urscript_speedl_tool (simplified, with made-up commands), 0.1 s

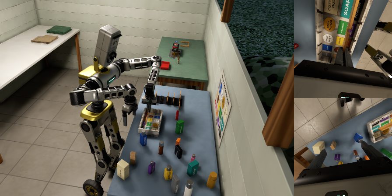R -65 915 1171, 0 100 0, 41 0 91, 110. L 63 1081 1495, 0 100 0, -99 0 16, 4. Base. Camera 1189, 2 54 84, 100 -5 0

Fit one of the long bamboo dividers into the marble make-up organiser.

right: speedl(in_tool([0.000, 0.000, 0.000, 0.00, 0.00, 0.00]), a=5)
right: rq_move(0)
left: speedl(in_tool([0.070, 0.009, 0.025, 0.00, 0.00, 0.00]), a=5)
left: rq_move(255)
set_base([0.000, 0.000, 0.00])
